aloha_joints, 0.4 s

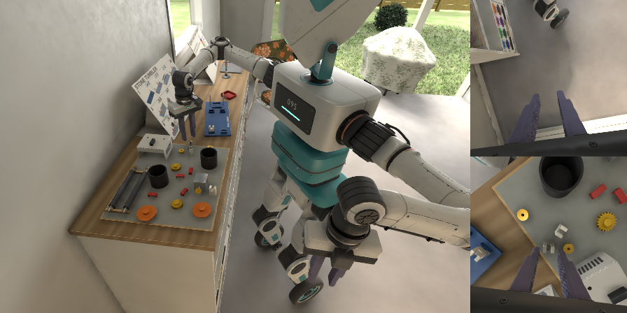R joints 110 70 -113 113 -85 84 -63, 404 -341 80, 0 0 -100, 96 26 0, 34. L joints 127 88 -108 115 -80 107 -96, 339 430 177, 0 0 -100, -82 57 0, 32. Torso joints 370. Base. Camera 643 587 750, -35 -68 -64, -90 44 2
[2.212, 1.532, -1.882, 2.013, -1.404, 1.859, -1.682, 0.25, 1.928, 1.217, -1.977, 1.979, -1.486, 1.461, -1.106, 0.27, 0.370, 0.000, 0.000, 0.000]

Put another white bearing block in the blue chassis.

[2.211, 1.532, -1.882, 2.013, -1.404, 1.859, -1.682, 0.25, 1.882, 1.215, -1.991, 1.984, -1.522, 1.414, -1.170, 0.27, 0.370, 0.000, 0.000, 0.000]
